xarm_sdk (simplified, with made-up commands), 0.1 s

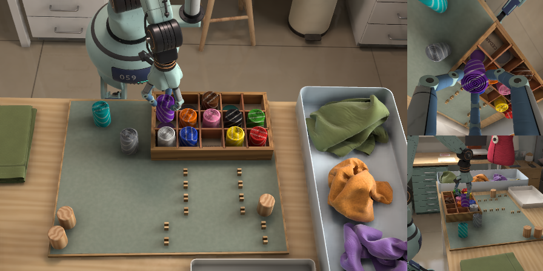R 338 105 994, 1 0 -100, -21 98 0, 46, tips 0 -32 146, 27 15 146, -27 16 146. Base. Camera 1337 86 2206, -58 8 -81, 7 100 5
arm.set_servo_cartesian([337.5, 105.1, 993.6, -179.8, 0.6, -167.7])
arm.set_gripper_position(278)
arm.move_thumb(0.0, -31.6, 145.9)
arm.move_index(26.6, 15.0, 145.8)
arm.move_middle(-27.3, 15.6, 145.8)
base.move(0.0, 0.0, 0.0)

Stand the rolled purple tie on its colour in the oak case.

arm.set_servo_cartesian([325.5, 107.6, 975.6, -179.9, 0.1, -167.2])
arm.set_gripper_position(189)
arm.move_thumb(0.0, -20.6, 142.1)
arm.move_index(10.7, 6.6, 139.5)
arm.move_middle(-11.9, 7.2, 139.4)
base.move(-0.1, -0.1, 0.0)
